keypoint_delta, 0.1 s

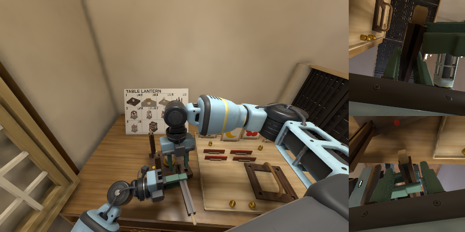R 15 426 290, 6 98 -21, 97 -1 23, 46. L 32 445 249, 97 0 23, 0 -100 0, 22. Base. Camera 1454, 0 57 82, 100 0 0

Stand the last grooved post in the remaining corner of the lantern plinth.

R502462488498504515498503515 L500500500500521500500478499 B500500500
